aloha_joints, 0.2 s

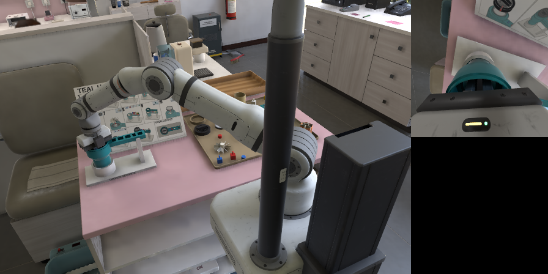R joints -43 60 59 0 62 22, 573 482 69, -1 -1 -100, 36 -93 0, 11. Torso joints 562. Base. Camera -456 427 771, 78 -28 -56, -38 -92 -6
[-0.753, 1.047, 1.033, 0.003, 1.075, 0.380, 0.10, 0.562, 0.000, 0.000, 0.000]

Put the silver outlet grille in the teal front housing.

[-0.753, 1.047, 1.032, 0.003, 1.075, 0.380, 0.23, 0.562, 0.000, 0.000, 0.000]
